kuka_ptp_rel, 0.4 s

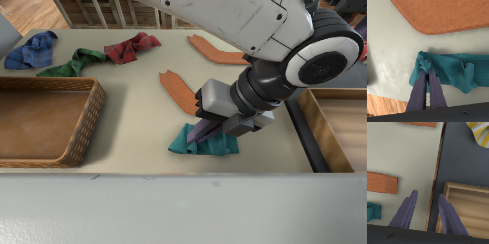R joints 125 59 -105 105 -69 100 -134, 418 -300 916, 0 0 -100, -1 -100 0, 45. L joints 116 -14 -104 94 120 -94 99, 283 -27 813, 0 43 -90, -1 -90 -43, 7. Torso joints 193. Base. Head 0 60. Camera 137 0 1145, 50 0 -87, 0 -100 0

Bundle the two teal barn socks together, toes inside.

L: PTP_REL {A1 -0.17, A2 -0.17, A3 -0.04, A4 -0.11, A5 -0.34, A6 0.34, A7 0.07}
L: GRIP(27.0)
